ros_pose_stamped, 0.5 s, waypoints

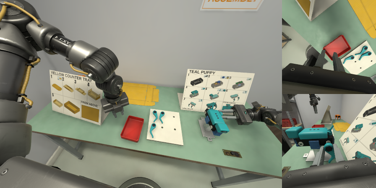R 592 -378 102, -6 98 -21, 98 10 20, 29. L 402 200 182, 6 2 -100, 63 -78 2, 25. Base. Camera 131 19 606, 71 17 -68, 23 -97 0
right_pose: {position: {x: 0.5920, y: -0.3784, z: 0.1019}, orientation: {x: -0.474, y: -0.616, z: -0.476, w: 0.411}}
right_gripper: {position: 0.0287}
left_pose: {position: {x: 0.4016, y: 0.2002, z: 0.1819}, orientation: {x: 0.942, y: 0.334, z: 0.032, w: 0.000}}
left_gripper: {position: 0.0255}
base: {forward: 0.0000, left: 0.0000, turn_left: 0.000}

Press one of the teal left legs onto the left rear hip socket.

right_pose: {position: {x: 0.5910, y: -0.3653, z: 0.1023}, orientation: {x: -0.478, y: -0.613, z: -0.476, w: 0.411}}
right_gripper: {position: 0.0188}
left_pose: {position: {x: 0.4017, y: 0.1998, z: 0.1816}, orientation: {x: 0.942, y: 0.334, z: 0.032, w: -0.001}}
